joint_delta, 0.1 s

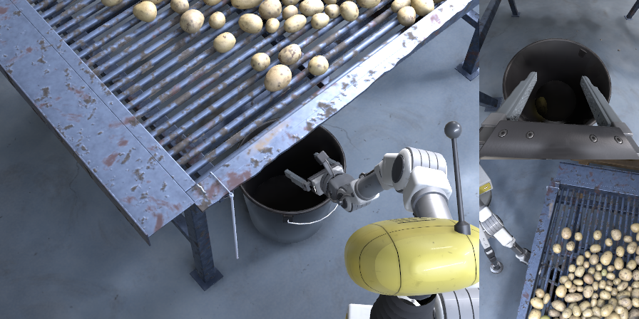R joints -6 106 18 61 148 34 -9, 613 260 356, 63 49 -59, 61 -79 -1, 80. Torso joints 127. Camera -406 273 2154, 49 7 -87, 9 -100 -3

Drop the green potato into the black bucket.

R515434491608530535471500
